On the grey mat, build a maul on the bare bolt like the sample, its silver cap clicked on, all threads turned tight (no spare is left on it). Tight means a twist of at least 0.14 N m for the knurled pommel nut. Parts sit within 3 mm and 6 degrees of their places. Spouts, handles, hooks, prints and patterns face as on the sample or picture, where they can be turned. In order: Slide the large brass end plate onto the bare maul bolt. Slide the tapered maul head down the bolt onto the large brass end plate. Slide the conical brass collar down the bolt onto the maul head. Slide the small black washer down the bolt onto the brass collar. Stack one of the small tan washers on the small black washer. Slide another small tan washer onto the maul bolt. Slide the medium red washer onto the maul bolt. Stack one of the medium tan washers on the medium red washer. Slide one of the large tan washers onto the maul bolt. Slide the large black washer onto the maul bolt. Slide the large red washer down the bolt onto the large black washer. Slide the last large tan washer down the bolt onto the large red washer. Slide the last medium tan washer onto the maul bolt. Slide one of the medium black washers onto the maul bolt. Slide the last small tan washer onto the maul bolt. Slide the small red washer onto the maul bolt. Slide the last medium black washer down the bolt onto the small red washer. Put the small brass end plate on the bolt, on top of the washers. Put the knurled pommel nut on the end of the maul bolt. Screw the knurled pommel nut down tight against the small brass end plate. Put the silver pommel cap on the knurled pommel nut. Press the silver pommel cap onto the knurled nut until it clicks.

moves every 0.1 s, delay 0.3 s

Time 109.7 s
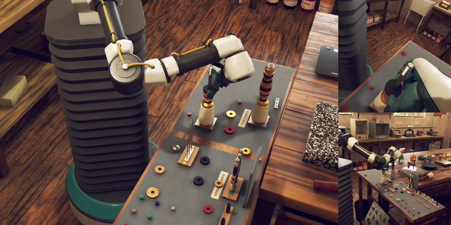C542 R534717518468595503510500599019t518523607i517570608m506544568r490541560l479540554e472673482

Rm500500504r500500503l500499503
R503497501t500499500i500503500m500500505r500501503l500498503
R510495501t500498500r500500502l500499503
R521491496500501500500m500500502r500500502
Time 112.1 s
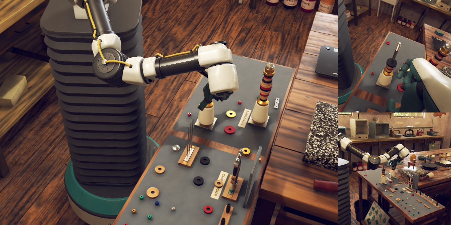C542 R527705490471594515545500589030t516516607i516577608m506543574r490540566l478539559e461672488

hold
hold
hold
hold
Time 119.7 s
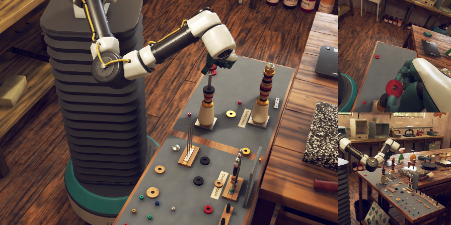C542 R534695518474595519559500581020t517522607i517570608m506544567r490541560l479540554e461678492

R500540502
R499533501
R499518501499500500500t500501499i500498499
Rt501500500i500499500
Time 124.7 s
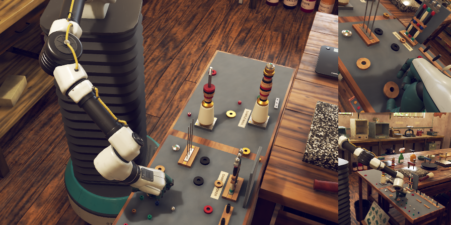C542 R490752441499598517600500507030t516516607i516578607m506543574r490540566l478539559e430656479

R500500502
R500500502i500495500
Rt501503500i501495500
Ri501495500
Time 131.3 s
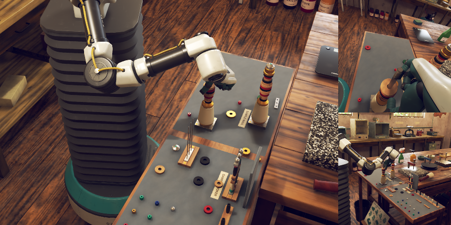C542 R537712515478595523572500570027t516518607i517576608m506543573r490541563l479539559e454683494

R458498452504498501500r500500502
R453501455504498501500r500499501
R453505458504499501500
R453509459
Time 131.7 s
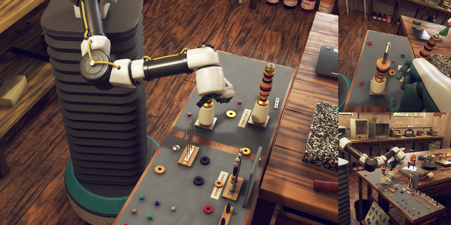C542 R530710496476593527569497572025t516519607i517575608m506543574r490541565l479539559e452674488

R455517462501503501500
R457528464499505501500
R464539470497508500500
R472548477495510499500
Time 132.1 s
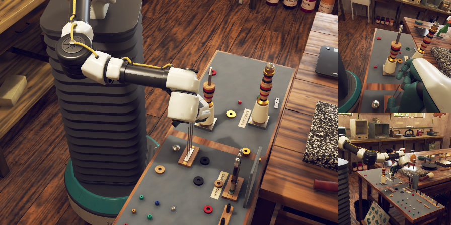C542 R513713480475592531568495573025t516519607i517575608m506543574r491540566l479539559e441656479

R479553484494511499500
R485554490494510500500
R491546495495508500500
R497532499
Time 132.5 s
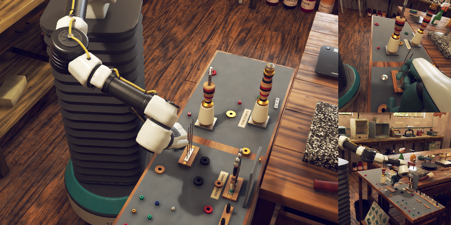C542 R498731466479593530577497564025t516519607i517575608m506543574r491540566l479539559e436651478

R500517501
R501506503
hold
hold
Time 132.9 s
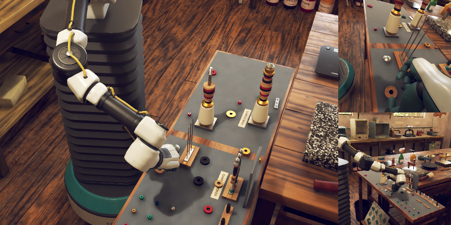C542 R495748463482594527583500556025t516519607i517575608m506543574r491540566l479539559e434664482

hold
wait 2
R500496501
hold
hold
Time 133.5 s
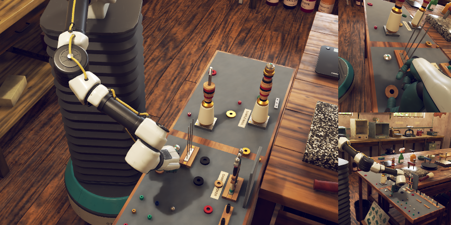C542 R495750463482595527583500556025t516519607i517575608m506543574r491540566l479539559e434667483

hold
R499506503
R499514503
R499515503
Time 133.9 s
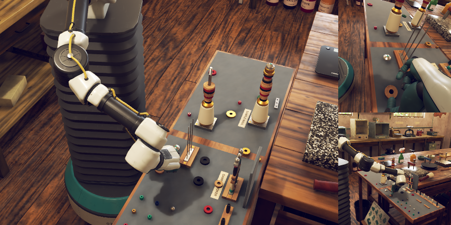C542 R495749463482595527583500556025t516519607i517575608m506543574r491540566l479539559e435666483

R500511502
R500507502
R500504502t500505500i500495500
hold
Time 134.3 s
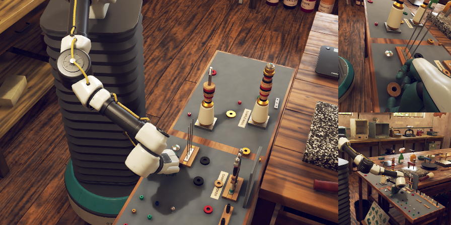C542 R495754464482595527583500556025t516519607i517575608m506543574r491540566l479539559e436671485

R499500501i500495500
Rt500502500i500495500
Ri500495500
Rt500503500i500495500
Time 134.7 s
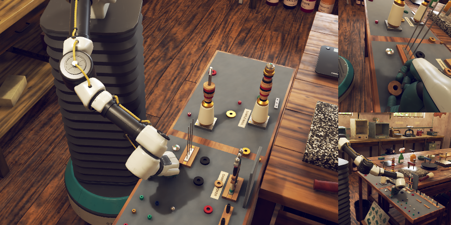C542 R495756464482595527583500556020t516522606i517570608m506543574r491540566l479539559e437674486

Rt500501500i500499500
Rt500502500i501498499
R500495502t500503499i501497498m500500497r500500497l500500497
R500486502l501500497
R501470502500499500500t500503499i500495499m500500497r500500497
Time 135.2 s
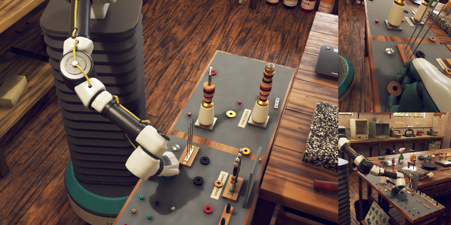C542 R495756464481595527583500556016t517523606i517566608m506543574r491540566l479539559e438674486

R503453504501497500500t500501500i500497500m500500497r500500497l501501498
R507441508503494501500m500500497
R511436512505490502500r499501498l500501498
R517436516506489502500i501496499
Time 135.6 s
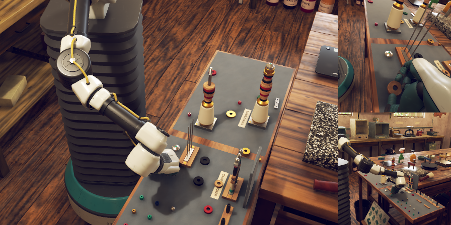C542 R495752464481595527582500557015t517525606i518566607m506543571r491540563l479539557e435669484

R523438522505489501500t500502498i501496498m500500499
R527446529504489501500i501495498m500501498r500501499l500500499
R533453537502490500500i500496498
R537461542500493500500t499502499r500501498
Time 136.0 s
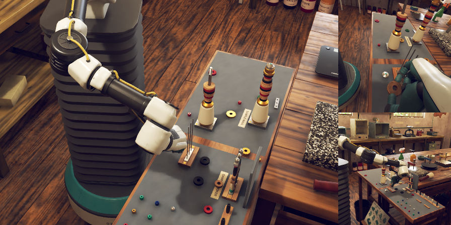C542 R499727467476593529575498566015t517525607i517566608m506543568r490541560l479540555e436651478

R539466545499494499500
R540470548498495498500t499501499r500501500
R541472550497496498500m500500501r500500501
R538474549497497498500l500500501
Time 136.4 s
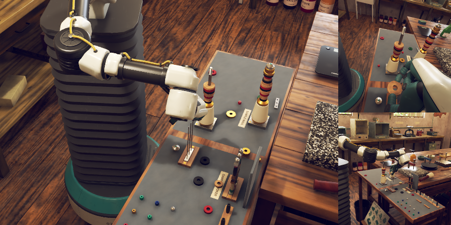C542 R512708481472592528565497576015t518525606i517566608m506544566r490541559l479540554e441652478

R535475548497497498500i501497499
R530479542497498498500
R521485532
R511491519499499499500
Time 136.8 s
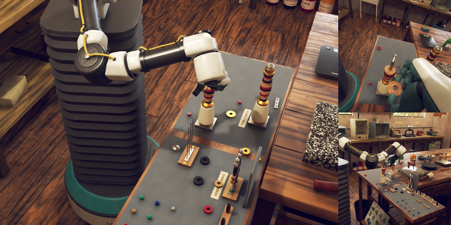C542 R528697499472593523560498580015t517525606i517566608m506544567r490542560l479540554e454668485

R503496508
hold
hold
hold
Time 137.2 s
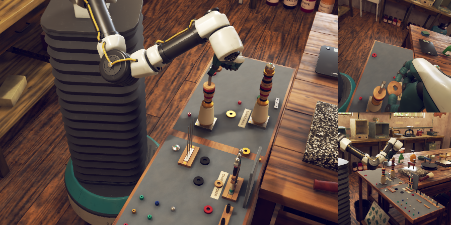C542 R538691513473594519558500581015t517525606i518566608m506544567r490542560l478540554e467677494

hold
hold
hold
R499499501
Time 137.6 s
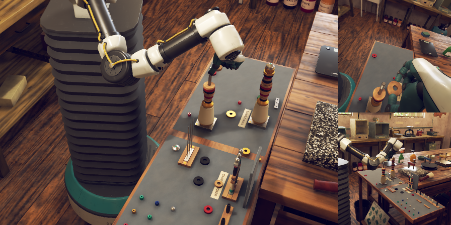C542 R538691513474595519558500581015t517525606i518566608m506544567r490542560l478540554e467677494

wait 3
R494499508
R490499513
R488500514499500500500
R490501512
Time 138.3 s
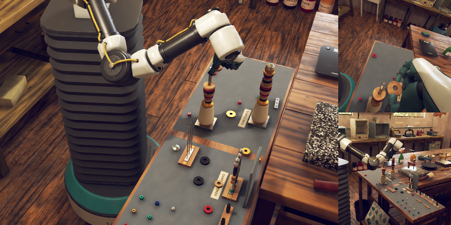C542 R538691513474595519558500581015t517525606i518566608m506544567r490542560l478540554e467677494

R494503508
R498505504
R500507501
R500508501
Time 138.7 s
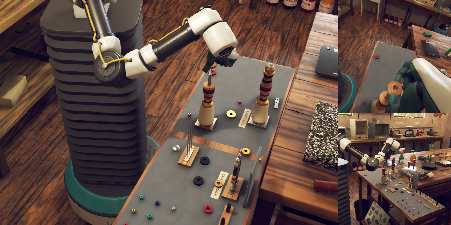C542 R534692518474595518558500581015t517525606i518566608m506544567r490542560l478540554e462677492

R500510501
R500515501
R499526501
R499533501t501501499i500497499m500499501r500500501
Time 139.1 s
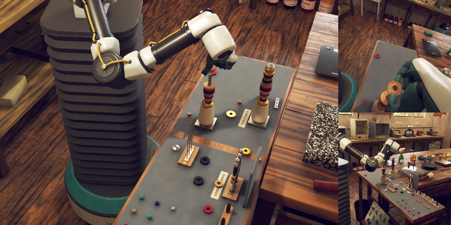C542 R534696518474595519558500581015t517525606i518566608m506544567r490542560l478540554e461678493

R499531501
R500522501t501501500
R500510501t499500500i500499500m500501500r500500499
Rt499499500i500501500m500501499
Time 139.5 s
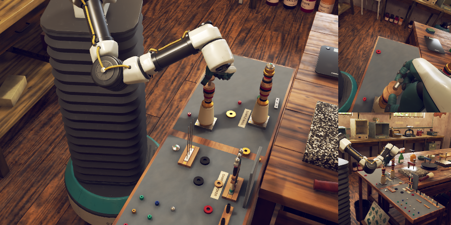C542 R534707518473595519558500581015t517525606i518566608m506544568r490541560l478540554e459682495

R499498501t499497500i500503500
Rt499495501i500504500
Rt499496500
Rt500500499i500504500m500499502r500500502l500500501
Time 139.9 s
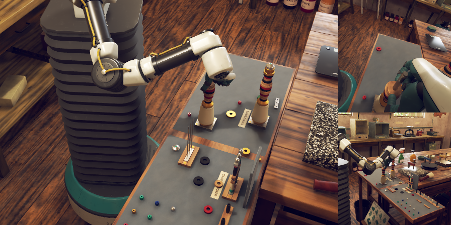C542 R534711518474595519558500581017t517524607i517567608m506544568r490541560l478540555e458685497

Rt500501499m500499505r500500503l501499503
R504497498t500499500i499504500l501499504
R511494493m500500504r500500502l501499503
R517496483500501500500r500500502l500500502
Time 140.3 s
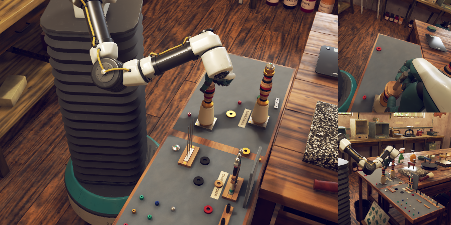C542 R534711518474595519558500581023t516520607i517571608m506544568r490541560l478540555e458685497

R519502471499502499500m500500502
R513513460498503498500r500500502l500500501
R501524455497504497500r500499501
R491533454497505496500r500499501
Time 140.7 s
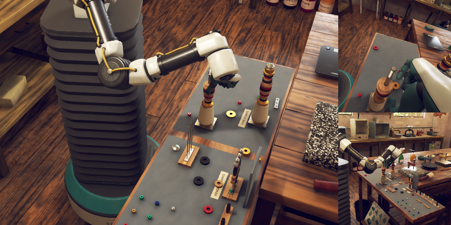C542 R539711513474595519559500581025t516519607i516575608m506543573r490541564l479539559e463685499

R485537455496506496500r500499501
R483538457496506495500
R482539459495506495500
R483541464496506496500
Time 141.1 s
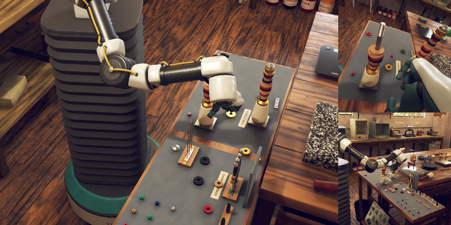C542 R540722494479596518564500577025t516519607i516575608m506543574r490541565l479539559e465682497

R485541470496505497500
R489536480497504497500
R495527491
R498516498
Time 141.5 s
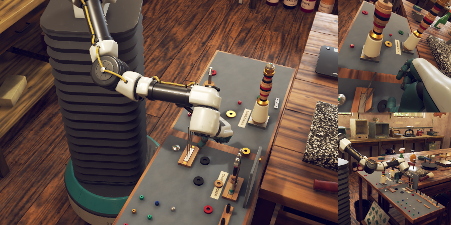C542 R533739477486598514570500571025t516519607i516575608m506543574r490540566l479539559e459682494

R500506502
hold
hold
hold
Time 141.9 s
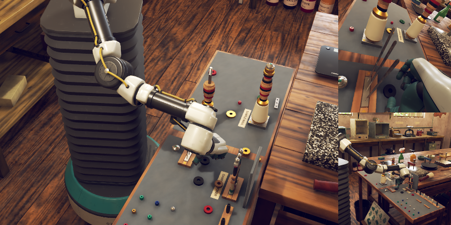C542 R531750473488598513572500569025t516519607i516575608m506543574r490540566l479539559e461683497

hold
hold
R499497501
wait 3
R499505502
R499513502
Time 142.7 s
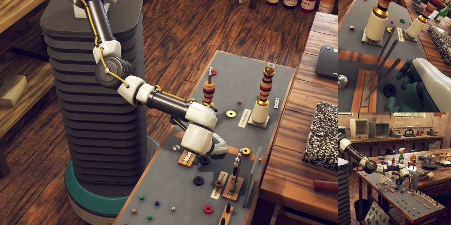C542 R531749473488599512572500570025t516519607i516575608m506543574r490540566l479539559e461684497

R499515503
R500511502
R499507501
R499503502t501504500i501494500
R499501502
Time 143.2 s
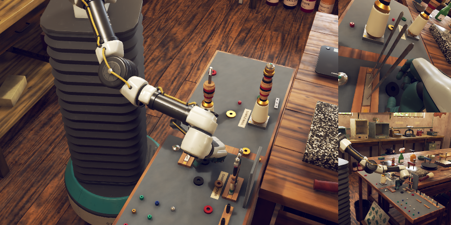C542 R531754473488598513572500570025t516519607i516575608m506543574r490540566l479539559e464684499

Rt500504500
Ri500495500
Ri500495500
R499499502t500503500i500495500
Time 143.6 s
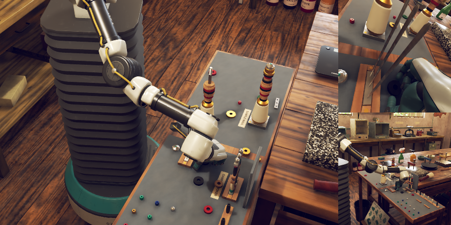C542 R531756473488599512572500570021t517521607i517571608m506543574r490540566l479539559e467684500

Rt500501499i501499499
Rt500503499i501497498m500500497r500500497l500500498
R498496501l501500497
R499490502t500504499i500495498m500500497r500500497
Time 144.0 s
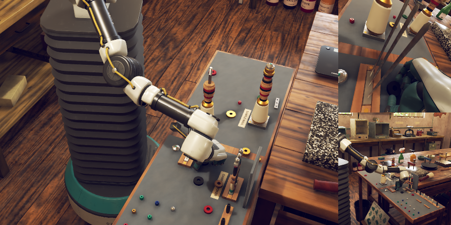C542 R531756473488599512572500570017t517523607i517566608m506543574r490540566l479539559e467684500

R499479503m500500497r500500497l501501497
R500466505m500500497r500500497
R501455511500499500500
R504448520501499501500i501495499m500500497r500500497l500500498
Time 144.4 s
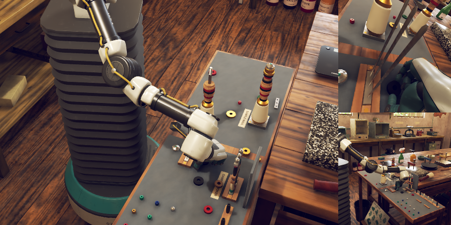C542 R531755473488599512572500570016t517524606i518567607m506543571r490540563l479539557e466684499

R506446529501499502500
R507446533501499502500m500500497l500500498
R507447536m500500497r499501498l500501498
R507447537
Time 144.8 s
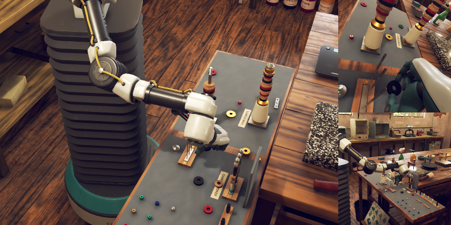C542 R532740477487598512571500570015t517525607i517567608m506544568r491540560l479540554e456682494

R506449537
R505449538m500501499r500502499
R504450538500501499500
R503453536
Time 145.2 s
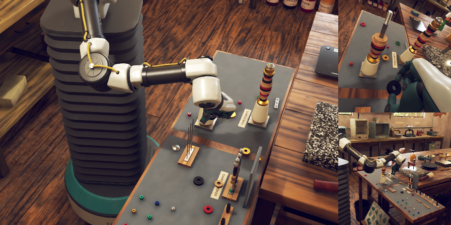C542 R535718491486598512571502571015t517525607i517567608m506544564r490541557l479541552e451676489

R501461530500501499500
R500472523500501499500
R500483514
hold
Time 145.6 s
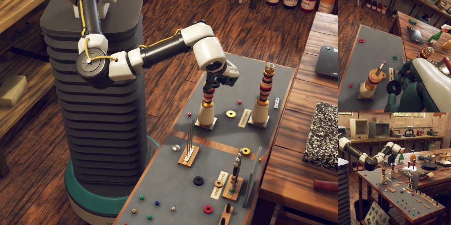C542 R537699505487598512571501570016t517525607i517567608m506545563r490542557l479541552e451671486

hold
hold
hold
R500499502
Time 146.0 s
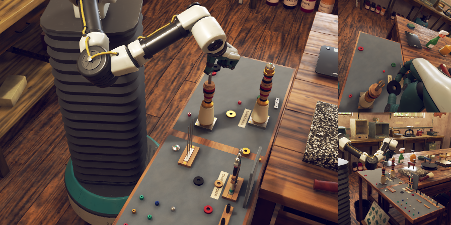C542 R537691512488599512572501570016t517525607i517567608m506545563r490542557l479541552e453669485

R501499502
hold
hold
hold
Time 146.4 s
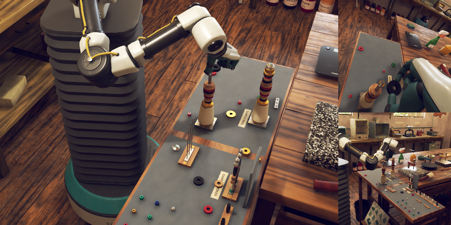C542 R537691512487598512572501570016t517525607i517567608m506545563r490542557l479541552e453670486

R496499508
R492499515
R491500516
R493501513
R496504508
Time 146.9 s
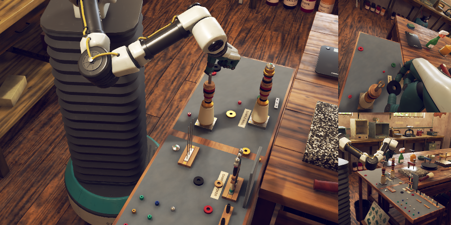C542 R537691512488598512572501570016t517525607i517567608m506545563r490542557l479541552e453670486

R499505504
R500506502
R501507501
R500509501
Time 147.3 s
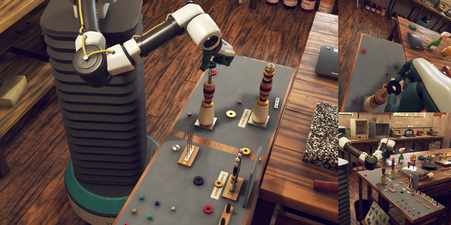C542 R534693517488599512572501570016t517525607i517567608m506545563r490542557l479541552e449668484

R500513502
R500522502
R500529501
R500528501
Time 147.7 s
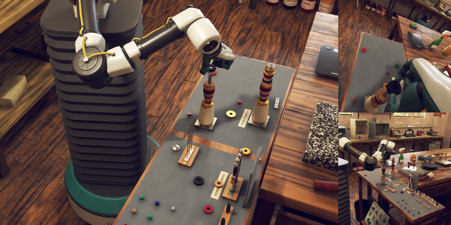C542 R535695517488598512572501570016t517525607i517567608m506545563r490542557l479541552e449670485

R500520501i500496499
R500510501t500501500i500498500
R500502501t500499500i500501500
R500498501t500496500i500503499
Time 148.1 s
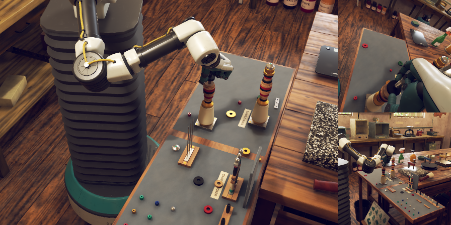C542 R535707517487598512572500570016t517525607i517567608m506545563r490542557l479541552e447676488

Rt499495500i500504499
hold
Rt500499500i500503500m500499504r500499502l500499502
Rt500501500m500500506r500498506l500498505
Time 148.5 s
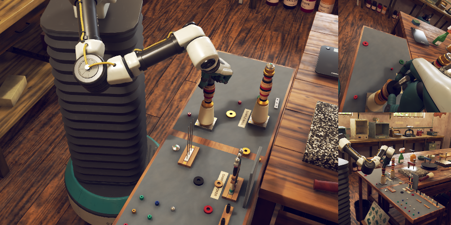C542 R535709517487598512572501570018t517524607i517569608m506545563r490542557l479541552e447678489

R504497497m500500506
R512494490m500500506
R519493479499505500500i500499500m500500505r500500505l501500504
R525496468497516502500m500500504l500501503
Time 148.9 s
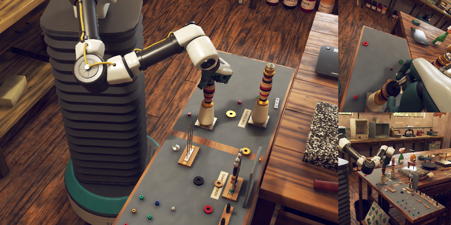C542 R535709517488598512572501570023t517521607i517573608m506544567r490541559l478540554e447678489

R523502463495526504500m500500502r500500502l500500502
R515508467494533505500r500500501l500500501
R508511470494537505500
R502513473494538504500
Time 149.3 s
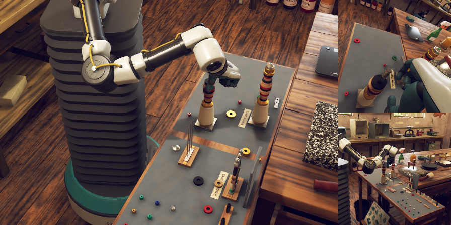C542 R540708511488599512575501566022t517521607i517573608m506544573r490540564l479539558e453680492

R500513475494537502500
R498514475494538501500
R497515475495538501500
R495515475495538500500
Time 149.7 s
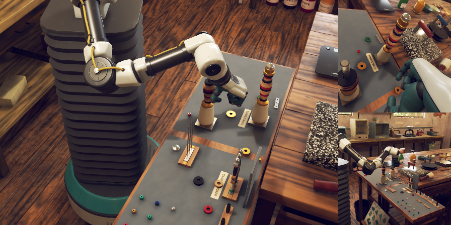C542 R546712496486598511597512519021t517522607i517572608m506544574r490540566l478539560e453683493

R494515475495538500500
R492515475496538499500
R492515475496539498500
R491516475496539497500
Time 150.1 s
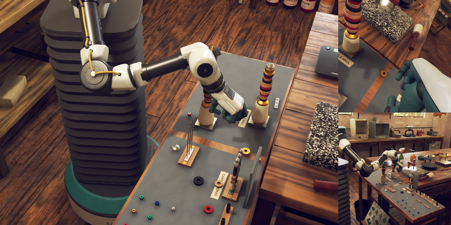C542 R545719485490599511593513466021t517522607i517572608m506544574r490540566l478539560e449688497

R492516475496539497500
R493516475496538497500
R495516475497538496500
R496516474497538495500
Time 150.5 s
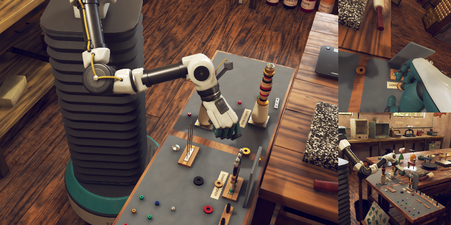C542 R543724475497599510568509427021t517522607i517572608m506544574r490540566l478539560e450694503

R498518473497539495500
R499520473497539495500
R500523475497536494500
R501525479497530495500
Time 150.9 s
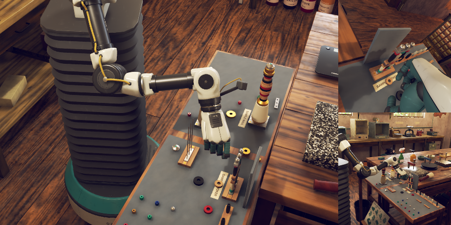C542 R541731464506600505521504402021t517522607i517572608m506544574r490540566l478539560e457699510

R500526486497522496500
R499523494498511498500
R499516499
R499507501
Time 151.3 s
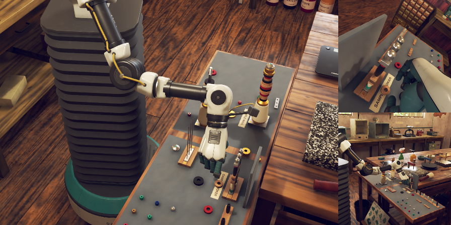C542 R541742452515599495466501406021t517522607i517572608m506544574r490540566l478539560e470697516

hold
hold
R499498501500501500500
hold
